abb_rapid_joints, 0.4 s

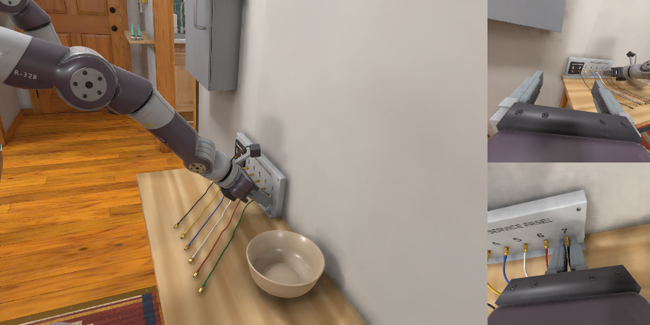R joints -1 44 53 41 41 -11 145, 702 -201 42, 76 -11 -64, -14 -99 0, 12. L joints 21 -1 76 85 -53 -67 -162, 520 193 186, 88 -44 -18, -44 -90 4, 94. Torso joints 697. Base. Camera 280 -774 499, 47 76 -45, 87 -49 7
T_ROB_R: MoveAbsJ [-1.4,44.2,52.8,41.1,41.4,-10.8,145.4], vmax, fine, tool0;
T_ROB_R: g_MoveTo 12.1;
T_ROB_L: MoveAbsJ [21.4,-1.4,76.4,85.5,-52.6,-67.2,-162.2], vmax, fine, tool0;
T_ROB_L: g_MoveTo 94.0;
Set_torso [696.7];
Set_base [0.0,0.0,0.0];

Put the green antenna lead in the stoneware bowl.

T_ROB_R: MoveAbsJ [-1.3,43.6,54.4,39.9,40.5,-10.5,146.6], vmax, fine, tool0;
T_ROB_R: g_MoveTo 0.1;
Set_base [0.0,-0.1,0.0];
